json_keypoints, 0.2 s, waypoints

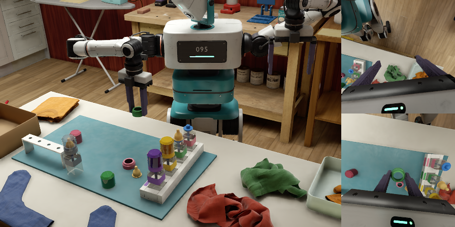R 351 -243 186, -1 0 -100, 43 90 0, 50. L 288 333 331, 0 0 -100, 0 100 0, 128. Base. Camera 1699 81 916, -87 -13 -48, -12 99 -5
{"right": {"points": [351.4, -243.0, 305.8, 335.9, -274.8, 185.9, 365.7, -211.6, 185.6]}, "left": {"points": [287.9, 332.6, 450.9, 288.0, 406.9, 331.0, 288.0, 258.9, 330.7]}, "base": [0.0, 0.0, 0.000]}

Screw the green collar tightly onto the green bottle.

{"right": {"points": [381.8, -200.6, 316.4, 371.7, -231.8, 196.4, 391.2, -169.2, 196.4]}, "left": {"points": [287.9, 333.0, 450.7, 287.9, 407.0, 330.7, 287.9, 259.0, 330.7]}, "base": [-0.1, 0.0, 0.000]}
